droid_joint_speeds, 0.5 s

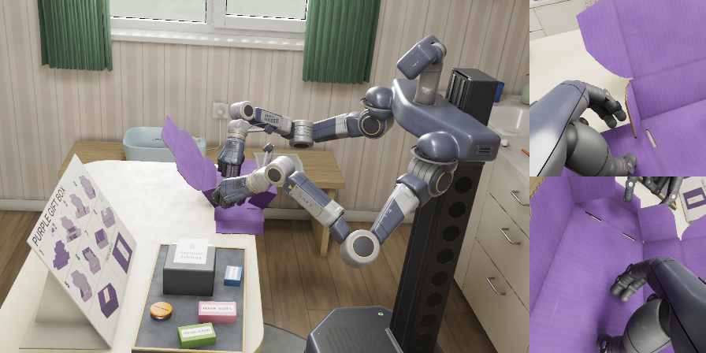R joints 40 67 -57 74 82 -86 -41, 540 -176 857, 1 0 -100, 40 92 0, 49, tips 15 15 124, 24 79 125, 6 79 125, -10 40 66, -21 39 60. L joints 24 59 -52 83 51 -68 39, 586 24 892, 1 -51 -86, -99 14 -9, 40, tips 15 -19 125, 24 -74 125, 7 -74 126, -10 -40 66, -22 -40 59. Torso joints 433. Base. Camera 864 1623 1747, -21 -88 -43, -98 20 7

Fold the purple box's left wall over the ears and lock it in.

[0.00, 0.00, 0.00, 0.00, 0.00, 0.00, 0.00, 0.51, 0.000, 0.000, 0.000, 0.000, 0.000, 0.000, 0.000, 0.000, 0.000, 0.000, 0.000, 0.000, 0.000, 0.000, 0.000, 0.18, -0.12, -0.03, 0.18, 0.05, 0.09, -0.30, 0.21, -0.002, 0.042, 0.001, 0.000, -0.040, 0.000, 0.000, -0.042, 0.000, 0.000, 0.000, 0.000, 0.000, 0.000, 0.000, 0.000, 0.000, 0.000, 0.000]
